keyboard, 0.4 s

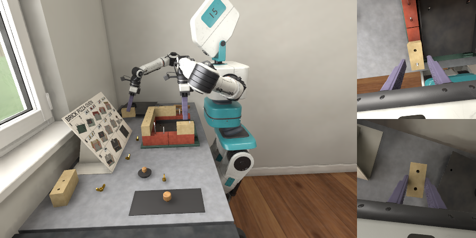R -362 422 1270, -34 94 -5, -16 0 99, 44. L 21 350 924, 1 100 0, -3 0 100, 59. Base. Camera 521, -1 37 93, 100 3 0

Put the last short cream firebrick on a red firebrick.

R> d70 r51 s17 q32 x10
